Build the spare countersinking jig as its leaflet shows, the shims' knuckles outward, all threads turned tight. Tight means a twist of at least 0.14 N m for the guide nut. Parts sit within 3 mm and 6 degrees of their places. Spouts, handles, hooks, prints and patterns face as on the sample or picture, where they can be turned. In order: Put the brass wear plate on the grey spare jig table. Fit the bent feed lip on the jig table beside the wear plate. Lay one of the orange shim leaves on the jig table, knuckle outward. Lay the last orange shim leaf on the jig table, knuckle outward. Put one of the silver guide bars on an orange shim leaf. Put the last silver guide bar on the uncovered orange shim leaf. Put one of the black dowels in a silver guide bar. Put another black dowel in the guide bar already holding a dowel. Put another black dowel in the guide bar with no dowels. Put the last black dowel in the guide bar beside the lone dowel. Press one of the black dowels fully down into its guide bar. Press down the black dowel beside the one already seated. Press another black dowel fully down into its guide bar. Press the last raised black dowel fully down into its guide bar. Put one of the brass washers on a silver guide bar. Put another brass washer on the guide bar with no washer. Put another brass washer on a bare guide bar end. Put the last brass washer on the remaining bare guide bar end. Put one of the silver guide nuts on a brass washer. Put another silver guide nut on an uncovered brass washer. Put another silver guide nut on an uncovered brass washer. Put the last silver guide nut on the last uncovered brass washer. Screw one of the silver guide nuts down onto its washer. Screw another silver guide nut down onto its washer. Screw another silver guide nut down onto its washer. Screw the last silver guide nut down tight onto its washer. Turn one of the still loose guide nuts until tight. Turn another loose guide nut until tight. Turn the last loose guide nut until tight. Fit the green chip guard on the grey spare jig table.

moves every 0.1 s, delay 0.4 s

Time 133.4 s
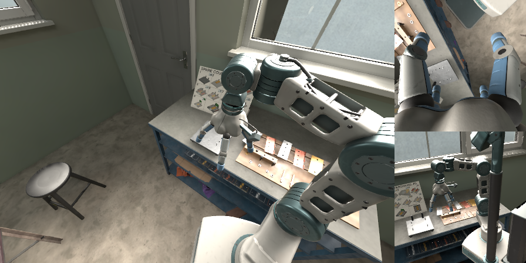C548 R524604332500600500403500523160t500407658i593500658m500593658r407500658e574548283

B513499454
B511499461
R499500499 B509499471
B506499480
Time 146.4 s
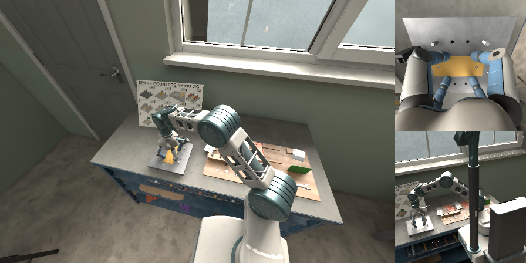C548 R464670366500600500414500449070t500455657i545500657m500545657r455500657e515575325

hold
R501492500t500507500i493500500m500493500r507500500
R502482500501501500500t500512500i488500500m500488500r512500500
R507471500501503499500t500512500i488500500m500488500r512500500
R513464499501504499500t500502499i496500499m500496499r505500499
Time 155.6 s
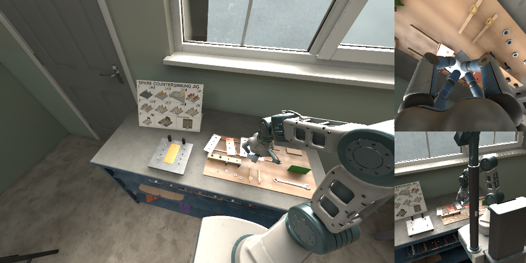C548 R570656356509597521408500539037t500473658i514500651m500529658r488500651e579550286

R443500494498498500500e477505513
R444500494498497501500
R443500494499497501500
R443500494499497501500
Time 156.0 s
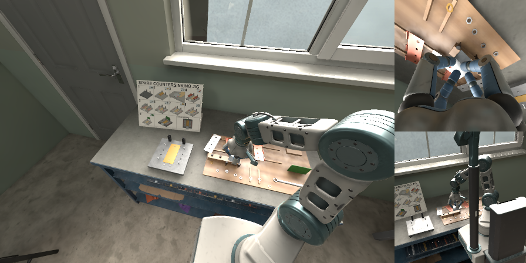C548 R546656353507598520406500535037t500473658i514500651m500529658r488500651e571549290

R443500493
R444500494499498501500
R444500494499497501500
R444500494
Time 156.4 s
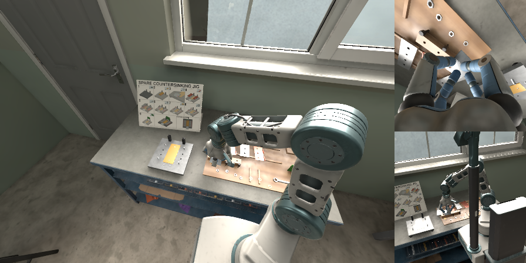C548 R518656350506598518405500531037t500473657i514500651m500529658r488500651e557552297

R443500493499498500500
R443500493499498501500
R444502494499498501500
R446504494500498501500
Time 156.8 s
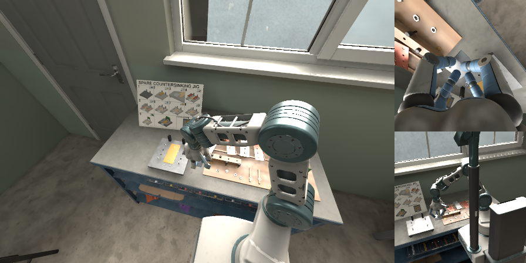C548 R497656348505598517404500529037t500473657i514500651m500529658r488500651e545554301

R451509494500498501500e463517505
R461512495e469517504
R477514497500499501500
R488514499500499501500
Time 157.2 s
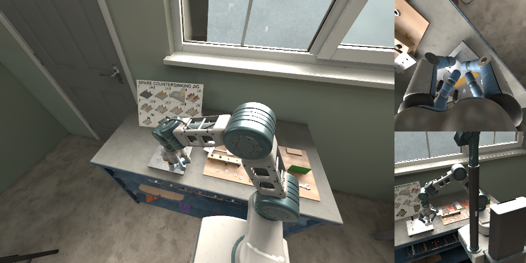C548 R470657345505599515403501526037t500473657i514500651m500529658r488500651e524560306

R496509500
hold
R501500500
hold
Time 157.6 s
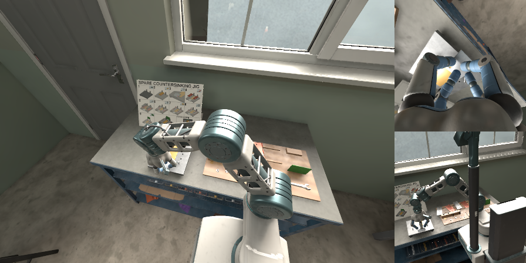C548 R459662343504599515403500525037t500473657i514500651m500529658r488500651e515564307

hold
hold
hold
R501501500
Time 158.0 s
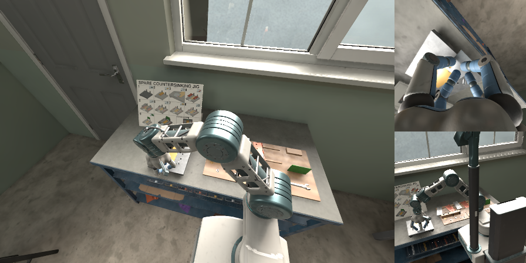C548 R458664343504599515403500524037t500473657i514500651m500529658r488500651e513566307

R501502500500499500500
R501504499
R500505500
R500505500
R500505500
R500506500
R500506500
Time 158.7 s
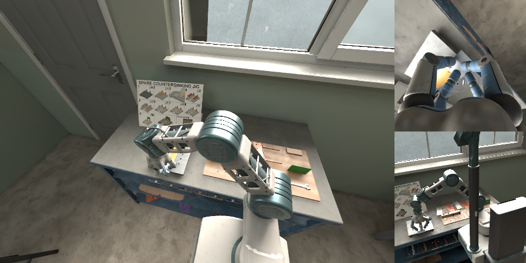C548 R458665343503599515403500523037t500473657i514500651m500529658r488500651e513566308

R500505500
R501505500
R501504500
hold
